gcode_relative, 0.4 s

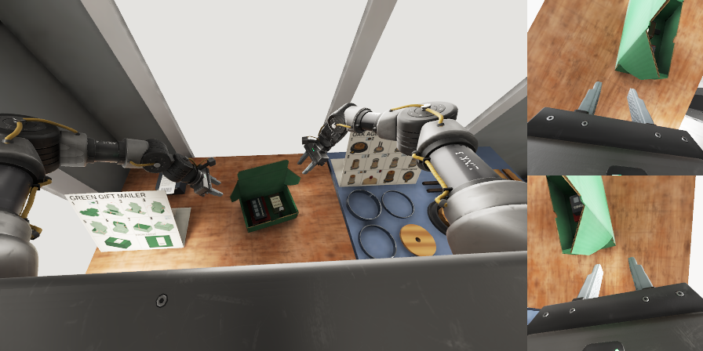R 587 -205 183, -13 43 -89, 97 25 -2, 47. L 492 171 185, 10 -45 -89, -97 -25 2, 47. Base. Camera 119 -4 850, 54 -3 -84, -5 -100 0

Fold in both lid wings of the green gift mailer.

T1 G91 G1 X-11.8 Y17.5 Z-8.6 A6.3 B-3.0 C-0.1 S49.9
T2 G91 G1 X-2.7 Y-20.8 Z-8.0 A-4.0 B-5.8 C0.2 S49.9
